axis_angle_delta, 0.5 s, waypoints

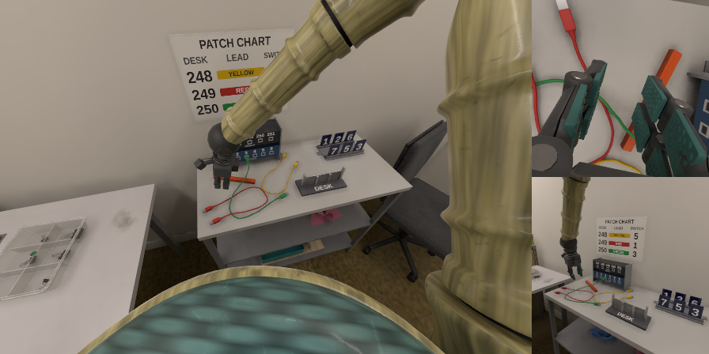R 560 211 111, 21 25 -95, 97 10 24, 38. Camera 129 7 609, 68 6 -73, 10 -100 0

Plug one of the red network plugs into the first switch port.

position: -4.9 2.9 -3.8; rotation: -0.25 0.37 0.90 30.6
